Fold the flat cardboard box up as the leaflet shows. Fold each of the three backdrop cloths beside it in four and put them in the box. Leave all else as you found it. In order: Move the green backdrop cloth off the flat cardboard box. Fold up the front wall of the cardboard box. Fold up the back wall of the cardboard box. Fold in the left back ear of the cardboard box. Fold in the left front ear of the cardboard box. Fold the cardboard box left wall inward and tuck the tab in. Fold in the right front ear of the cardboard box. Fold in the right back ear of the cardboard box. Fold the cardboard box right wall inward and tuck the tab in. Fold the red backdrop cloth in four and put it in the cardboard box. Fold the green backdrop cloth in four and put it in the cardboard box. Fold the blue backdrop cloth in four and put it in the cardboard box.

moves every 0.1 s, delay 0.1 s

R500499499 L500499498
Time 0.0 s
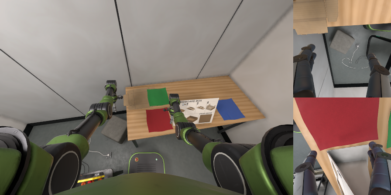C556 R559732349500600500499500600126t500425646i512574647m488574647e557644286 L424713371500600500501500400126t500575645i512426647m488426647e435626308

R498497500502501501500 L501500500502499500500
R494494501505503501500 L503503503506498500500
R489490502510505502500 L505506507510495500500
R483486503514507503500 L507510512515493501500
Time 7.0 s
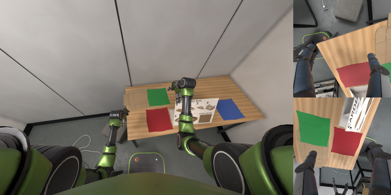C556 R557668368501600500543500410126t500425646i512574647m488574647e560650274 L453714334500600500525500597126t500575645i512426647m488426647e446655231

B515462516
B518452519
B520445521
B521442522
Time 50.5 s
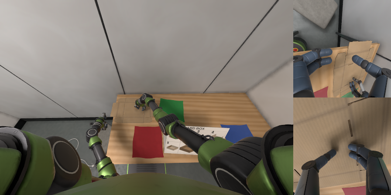C556 R483728369500600501599500483030t500477644i512523645m488524645e533639293 L407713328500589546499454589044t500531629i512470631m488470630e461653222

Re505529490 L500520500e500521500
R502509496m500501501e503523492 L500517500e500518500
Re502516495 L500512500e500512500
Rt500497501
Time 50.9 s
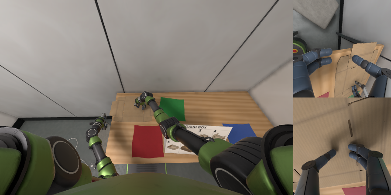C556 R483722369500600501599501483030t500477644i512523645m488524645e534640290 L407713328500589546499454589044t500531629i512470631m488470630e461653222

hold
hold
L501500500
R501510496t500498501
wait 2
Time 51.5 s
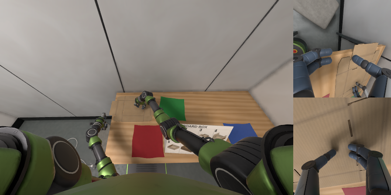C556 R483721369500600501599501483030t500477644i512523645m488524645e534640290 L407713328500589546499454589044t500531629i512470631m488470630e460652222

R499508495
R496506495
R492505494
R487505493
R483505492
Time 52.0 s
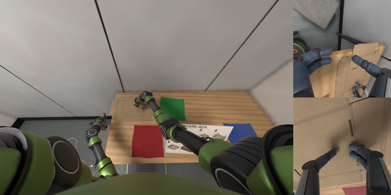C556 R482721368500600501599500484032t500477644i512525646m488526646e533640290 L407713328500589546499454589044t500531629i512470631m488470630e460652221

R481505492t500499500i500498500m500497500
R481504492
R481504492i500497500
R481504493t500500501m500496500
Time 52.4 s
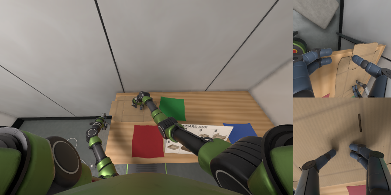C556 R476721367501600501599500484032t500477644i512526646m488526646e530639290 L407713328500589546499454589044t500531629i512470631m488470630e461652222

R481504493t500501500i500497500
R481504493
R481504493t500498500i500498500m500499500
R481504493t500497501
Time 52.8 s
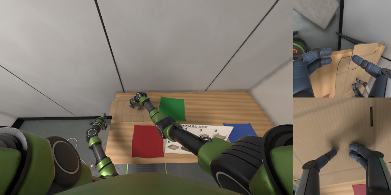C556 R470721365500600501599500484029t500478644i512525646m488524646e527637291 L407713328500589546499454589044t500531629i512470631m488470630e461652221

R482504494m500500501
R482504494t500497501i500499501
R481504494m500500501
R481504493
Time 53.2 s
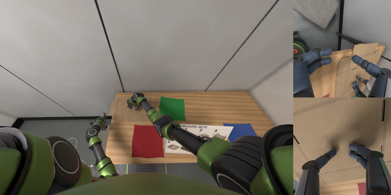C556 R464721365500600501599500484032t500476645i512525646m488527646e524635292 L407713328500589546499454589044t500531629i512470631m488470630e461652222

R481504493
R481504493i500499500
R482504493
R482504493
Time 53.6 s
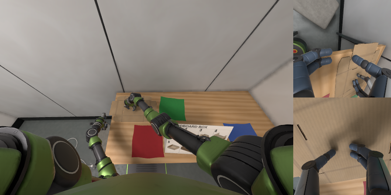C556 R458720363501600501599499484034t500475645i512526647m488527647e520632294 L407713328500589546499454589044t500531629i512470631m488470630e461652222

R482504493m500498500
R484504493
R487503494
R491503495m500497500
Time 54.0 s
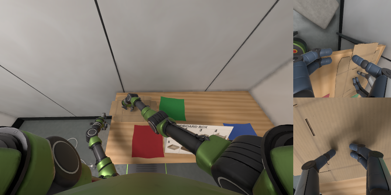C556 R453720362501600501599499484035t500475645i512526647m488528647e516628295 L407713328500589546499454589044t500531629i512470631m488470630e461652221

Rm500496500
hold
Ri500498500
Rm500497500
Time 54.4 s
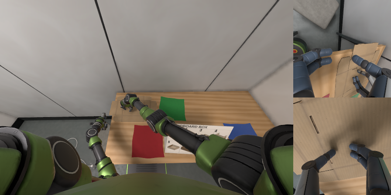C556 R451720362501600501599500484034t500475645i512526647m488527647e515627296 L407713328500589546499454589044t500531629i512470631m488470630e461652221

hold
R502497500500501501500i500499500
R505493501500504503500
R510487503501508505500
R516483506501513508500t500499500i500501500m500501500
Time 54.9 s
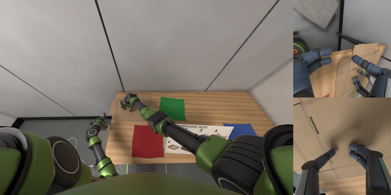C556 R452719362498600501598502480033t500475645i512525647m488525646e518631293 L407713328500589545499455589044t500531629i512470631m488470630e461652221

R522483509502517509500m500501500
R525488513503519510500
R527494516504520510500
R527498518504520509500
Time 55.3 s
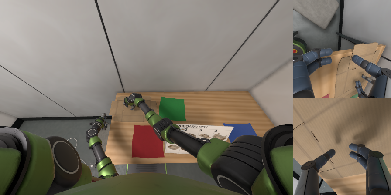C556 R459715366488599505592512462035t500474645i512526647m488526647e526639286 L407713328500589546499454589044t500531629i512470631m488470630e461652221

R528500519504520509500
R529500521505520508500
R529501520505519508500
R525501517505516506500
